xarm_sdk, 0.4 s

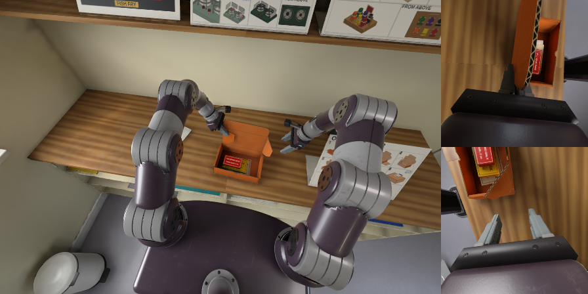R 522 -195 197, 9 35 -93, 100 -3 8, 58. L 544 95 194, 0 -54 -84, -99 9 -5, 9. Base. Head 12 58. Camera 12 14 907, 52 11 -85, 21 -98 0
right.set_servo_cartesian([522.4, -195.4, 197.4, 174.9, -20.2, 90.2])
right.set_gripper_position(527)
left.set_servo_cartesian([544.1, 95.1, 194.1, -176.3, -32.8, -96.9])
left.set_gripper_position(82)
base.move(0.0, 0.0, 0.0)
head.move(11.8, 57.7)

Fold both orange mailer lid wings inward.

right.set_servo_cartesian([527.7, -150.4, 183.7, 176.1, -28.6, 87.7])
right.set_gripper_position(569)
left.set_servo_cartesian([544.6, 94.8, 193.2, -175.9, -32.8, -96.9])
left.set_gripper_position(50)
